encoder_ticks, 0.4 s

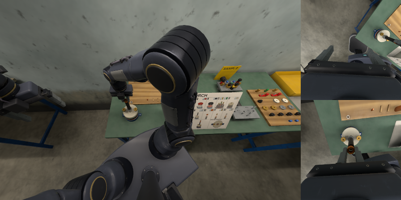R joints -66 31 -48 111 5 55 47, 377 -72 241, 0 0 -100, -50 -87 0, 24. L joints -14 4 1 92 -19 89 16, 384 226 409, 0 0 -100, 0 -100 0, 110. Torso joints 587. Base. Head -32 59. Camera 30 -35 765, 44 -27 -86, -52 -85 0
1301,2403,1503,3306,2102,2672,2588,24,1891,2093,2060,3095,1827,3065,2230,110,587,0,0,2048,1688,2718

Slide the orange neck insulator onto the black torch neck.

1312,2414,1511,3316,2109,2650,2582,14,1891,2093,2060,3095,1827,3065,2230,110,587,0,0,2048,1689,2718
